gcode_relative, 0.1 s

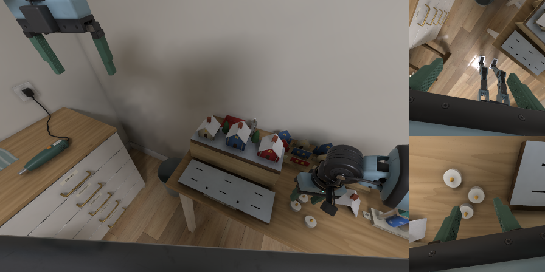R 367 -316 880, 1 0 -100, 11 99 1, 56. L 471 287 1261, 0 0 -100, 0 -100 0, 110. Base. Camera 128 4 1416, 69 3 -72, 5 -100 0

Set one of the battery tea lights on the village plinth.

T1 G91 G1 X0.7 Y-0.4 Z-0.1 A0.0 B0.1 C-0.3 S55.5
